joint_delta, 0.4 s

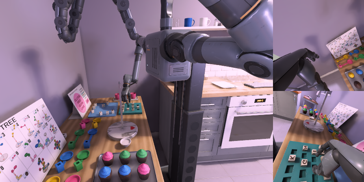R joints -41 102 -35 114 6 21 43, 215 -379 69, -17 8 -98, 65 76 -5, 17, tips 17 23 123, 26 69 125, 6 44 75, -13 40 67. L joints -23 81 66 122 95 -97 20, 391 464 571, 0 0 -100, -100 0 0, 96, tips 17 13 122, 29 -106 123, 6 -107 125, -18 -107 121. Torso joints 791. Base. Camera 395 752 549, -21 -93 -31, -97 23 -3

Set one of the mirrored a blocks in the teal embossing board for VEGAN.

R643441461411522453617501t500500500i500500500m500500500r500500500 B500500500
